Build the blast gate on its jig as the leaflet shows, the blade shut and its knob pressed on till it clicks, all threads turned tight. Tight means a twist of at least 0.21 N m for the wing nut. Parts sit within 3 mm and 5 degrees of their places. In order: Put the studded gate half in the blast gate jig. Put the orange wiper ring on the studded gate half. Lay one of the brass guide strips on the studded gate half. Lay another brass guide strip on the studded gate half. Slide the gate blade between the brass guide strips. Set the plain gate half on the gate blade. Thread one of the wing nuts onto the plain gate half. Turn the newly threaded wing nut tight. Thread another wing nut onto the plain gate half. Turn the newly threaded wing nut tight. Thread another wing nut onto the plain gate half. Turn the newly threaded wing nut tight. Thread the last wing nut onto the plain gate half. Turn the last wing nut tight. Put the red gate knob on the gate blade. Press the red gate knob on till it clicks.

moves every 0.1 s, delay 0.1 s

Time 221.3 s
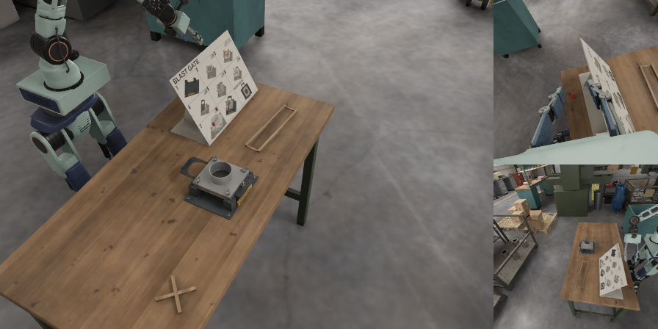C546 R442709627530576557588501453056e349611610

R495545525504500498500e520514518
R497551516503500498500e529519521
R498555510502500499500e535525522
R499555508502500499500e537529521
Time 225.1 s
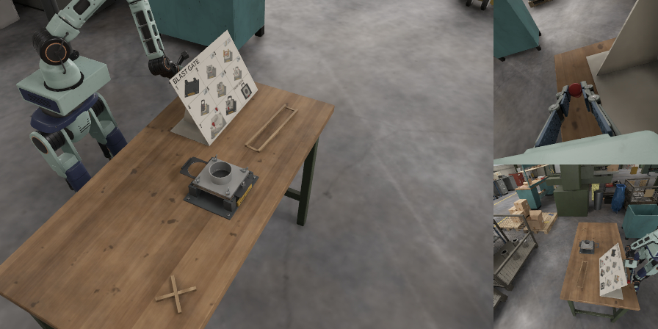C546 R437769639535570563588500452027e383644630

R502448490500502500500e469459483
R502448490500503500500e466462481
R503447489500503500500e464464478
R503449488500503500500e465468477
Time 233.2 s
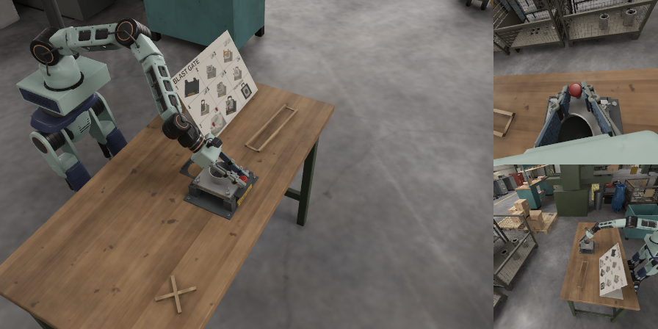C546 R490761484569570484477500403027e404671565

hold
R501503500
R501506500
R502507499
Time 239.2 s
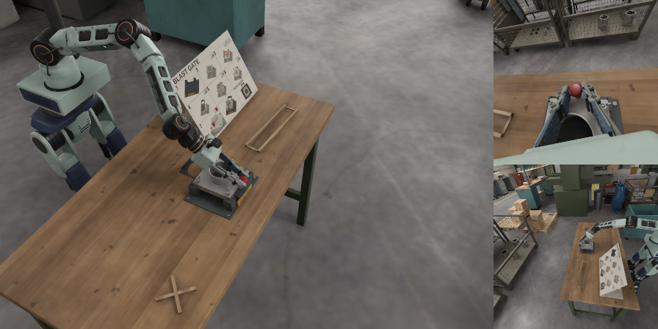C546 R490761485569570483477500403027e404670565

R500495500
Re501501501
hold
hold
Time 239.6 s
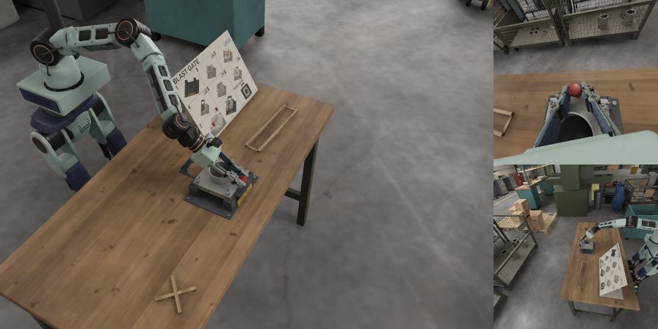C546 R489761485569570483477500403027e404670566

R501498500
R502500500
hold
hold
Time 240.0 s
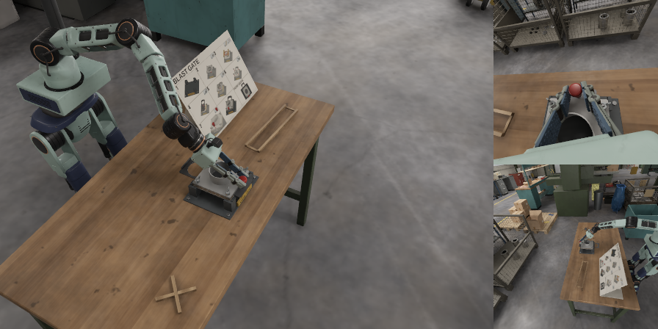C546 R490761484569570483477500403027e404671566

hold
R501500500
R502500500
hold
R500500500500500499521
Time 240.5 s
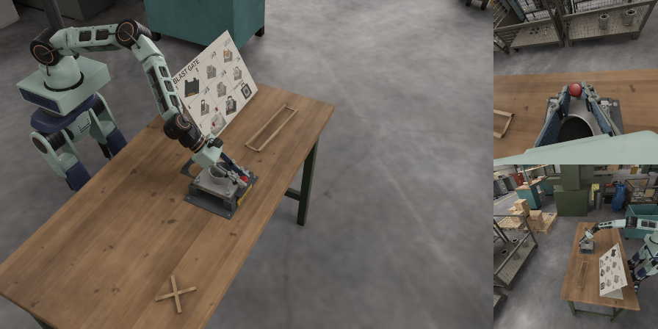C546 R490761484569570483477500403027e404672565

hold
hold
hold
R499499501
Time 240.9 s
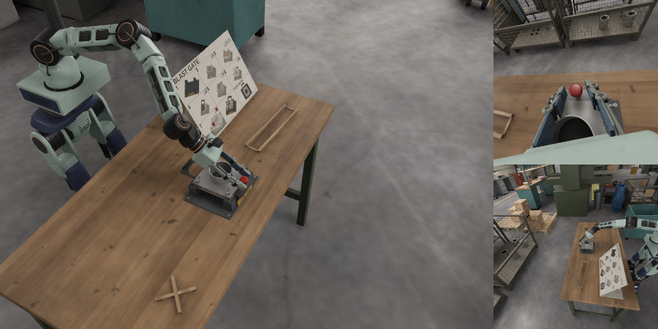C546 R491761484570570483477500403046e404672565

R496492501
R492482502
R487471503
R483463504
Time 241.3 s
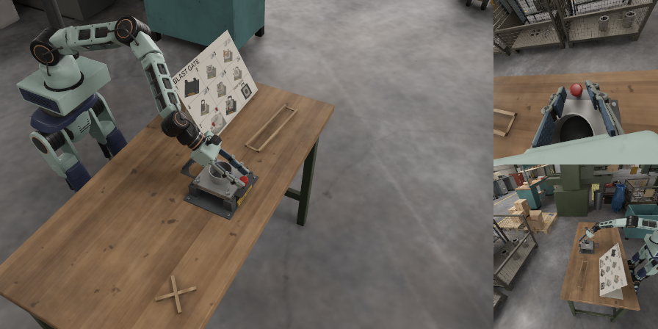C546 R489757485570569483477500403048e404668566

R482460504
R482461504
R486470503
R491480502
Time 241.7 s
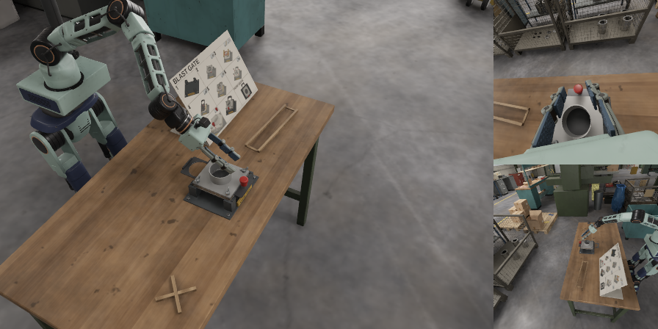C546 R482742486570569483476500403048e399654571

R495490500
R498497500
hold
hold
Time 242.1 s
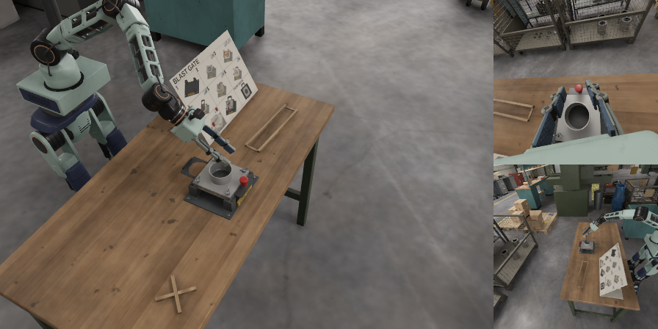C546 R479735487570569483477500403048e397650573

R505508499
R511517498
R518527496e511525493
R521532495e512530491
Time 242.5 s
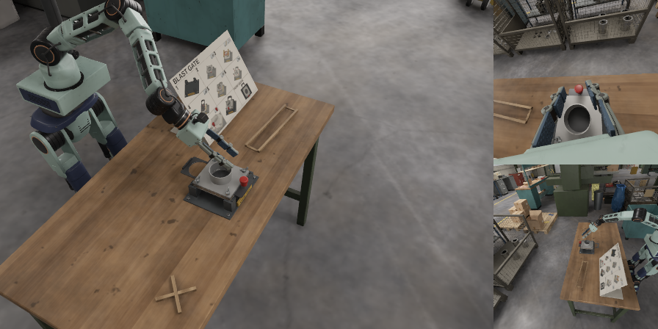C546 R482740487570570483477500403048e398653572

R520533496e510529490
R517529497
R511525498
R505520499
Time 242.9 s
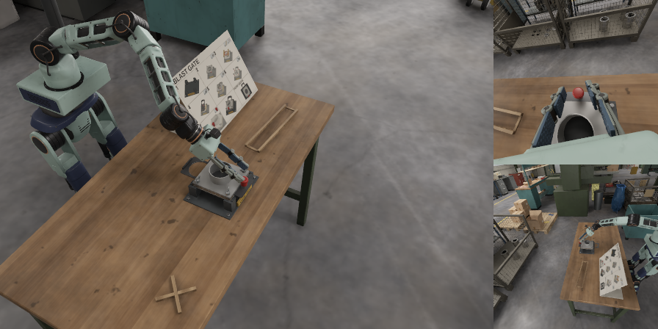C546 R490753485570570484477500403048e403665567

R501514499
R500510500
R500508500
R500507500
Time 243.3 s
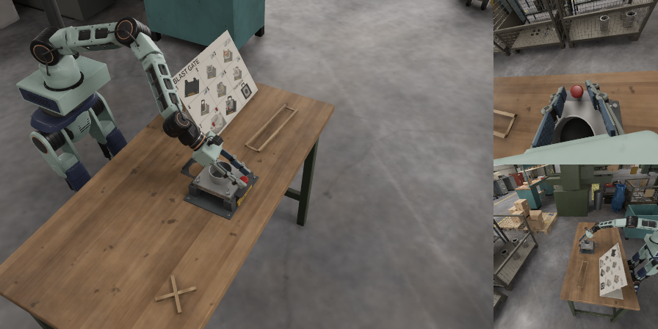C546 R491759485570570483477500403048e404670565

R500504500
hold
hold
R501500500500500500460
R501500500500500500460
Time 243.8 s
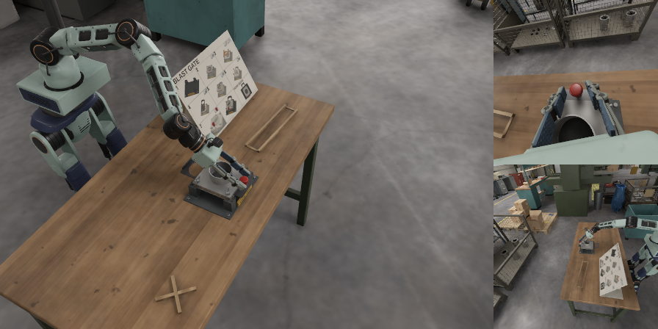C546 R490761485570570483477500403048e404671565

R500500500500500500460
R499500500500500500460
hold
hold
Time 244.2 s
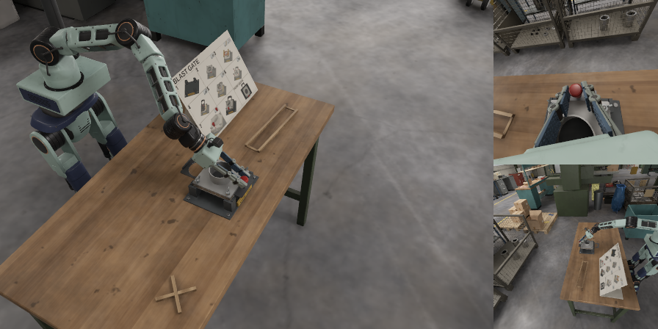C546 R491761485570570483477500403028e404671565

hold
R499500501
R498500502
hold
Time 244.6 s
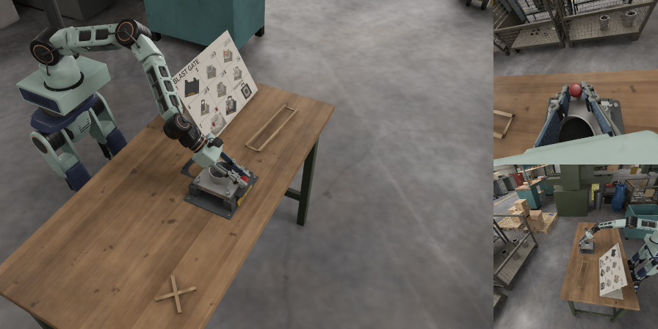C546 R491761485570569483477500403027e404671565

hold
hold
R499500499
R499500499500500500521
hold
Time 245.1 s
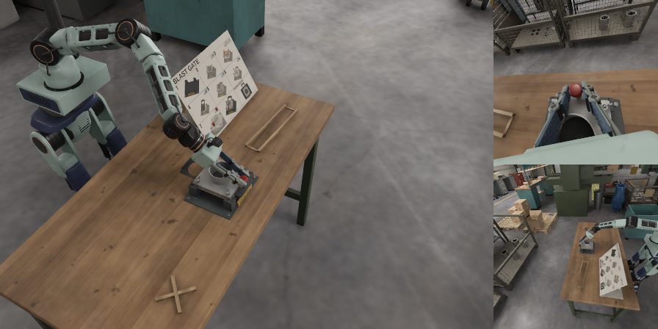C546 R490761485570570483477500403027e404671565

hold
hold
hold
hold
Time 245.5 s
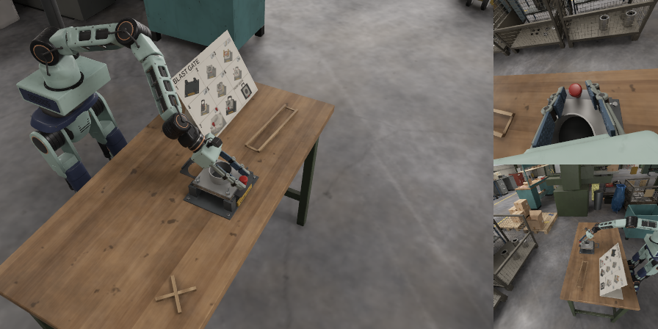C546 R490761485570570483477500403048e404671565

R500498500
R496491501
R492482502
R487471503
R484463503
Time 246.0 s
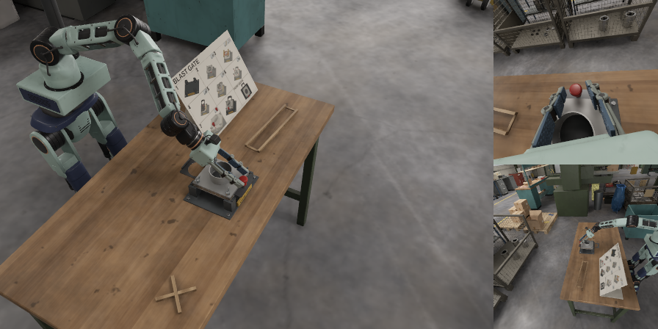C546 R489758485570569483477500403048e403667567

R483461504
R483462503501500501500e490473512
R487470503
R491479502
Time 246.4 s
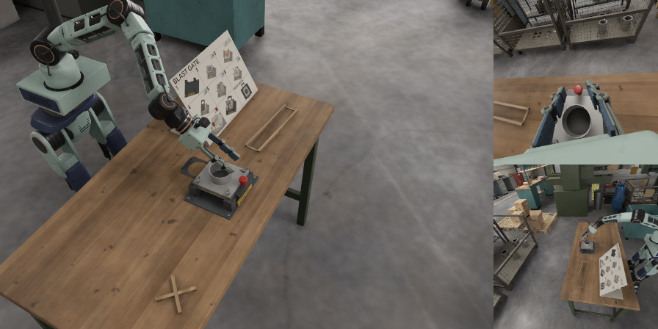C546 R482742487570569483476500403048e399654572

R495491501
R499497500
hold
hold
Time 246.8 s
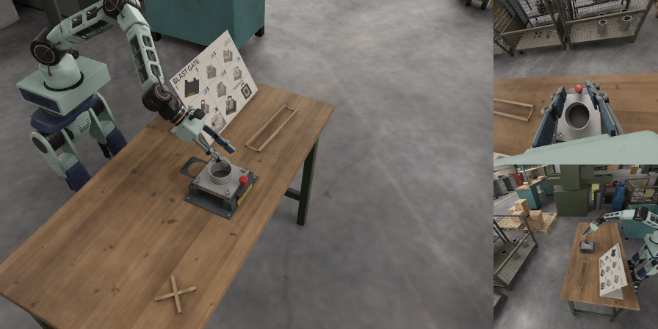C546 R479735487570570484477500403048e398650573

hold
hold
hold
hold
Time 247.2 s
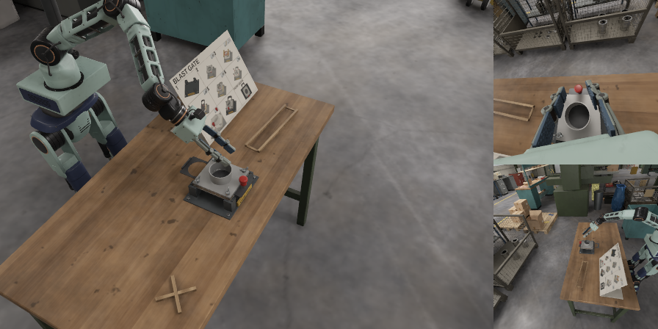C546 R479735487570570484477500403048e398650573

hold
hold
hold
hold
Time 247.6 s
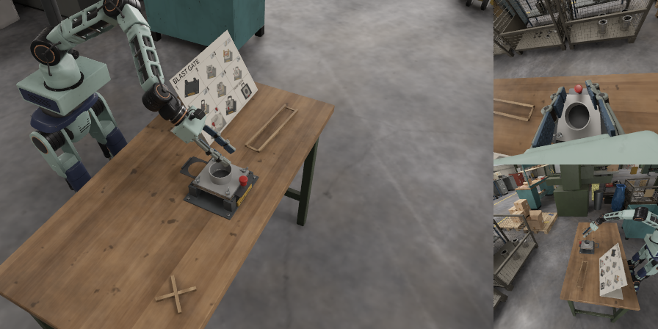C546 R479735487570570484477500403048e398650573

done
